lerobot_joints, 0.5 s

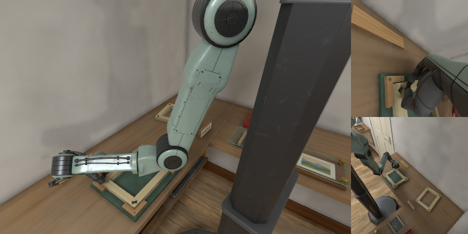R joints -50 11 81 -43 -106 70, 440 212 52, -20 -34 -92, 82 -57 4, 7, tips 23 37 128, 24 72 131, 8 53 82, -13 49 73. Torso joints 830. Base. Camera -166 414 720, 57 -62 -54, -73 -68 1
{"j1.pos": -49.6, "j2.pos": 10.6, "j3.pos": 81.4, "j4.pos": -42.9, "j5.pos": -106.1, "j6.pos": 70.0, "grip.pos": 6, "thumb_x.pos": 22.6, "thumb_y.pos": 36.8, "thumb_z.pos": 128.5, "index_x.pos": 24.1, "index_y.pos": 72.4, "index_z.pos": 131.0, "middle_x.pos": 8.0, "middle_y.pos": 52.9, "middle_z.pos": 81.7, "ring_x.pos": -13.4, "ring_y.pos": 49.4, "ring_z.pos": 72.6, "t1.pos": 830.3, "forward.pos": 0.0, "left.pos": 0.0, "turn_left.pos": 0.0}

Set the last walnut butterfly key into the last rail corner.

{"j1.pos": -46.3, "j2.pos": -2.8, "j3.pos": 98.4, "j4.pos": -39.4, "j5.pos": -91.0, "j6.pos": 79.3, "grip.pos": 4, "thumb_x.pos": 22.7, "thumb_y.pos": 37.8, "thumb_z.pos": 128.0, "index_x.pos": 24.9, "index_y.pos": 69.3, "index_z.pos": 129.6, "middle_x.pos": 8.0, "middle_y.pos": 53.0, "middle_z.pos": 81.8, "ring_x.pos": -13.4, "ring_y.pos": 49.4, "ring_z.pos": 72.5, "t1.pos": 830.3, "forward.pos": -0.1, "left.pos": 0.0, "turn_left.pos": 0.0}
